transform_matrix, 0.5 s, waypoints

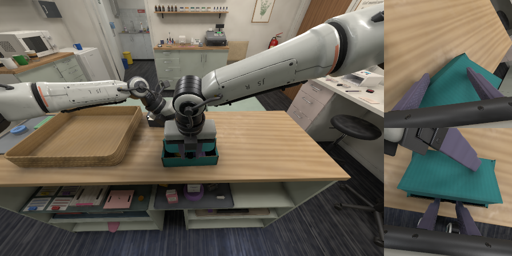R 432 7 76, 21 1 -98, 5 -100 0, 39. L 548 10 76, 7 -62 -78, -43 -73 54, 93. Base. Head 0 41. Camera 154 0 446, 75 0 -66, 0 -100 0
right matrix: 0.977 0.051 0.207 0.432 0.050 -0.999 0.011 0.007 0.207 0.000 -0.978 0.076; gripper: 0.039
left matrix: 0.902 -0.425 0.069 0.548 -0.295 -0.728 -0.619 0.010 0.313 0.538 -0.782 0.076; gripper: 0.093
base: 0.000 0.000 0.000
head: 0.001 0.720

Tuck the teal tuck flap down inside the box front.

right matrix: 0.983 0.051 0.174 0.433 0.050 -0.999 0.010 0.007 0.175 -0.001 -0.985 0.079
left matrix: 0.897 -0.438 0.058 0.544 -0.316 -0.729 -0.606 0.010 0.308 0.526 -0.793 0.068
head: 0.003 0.721
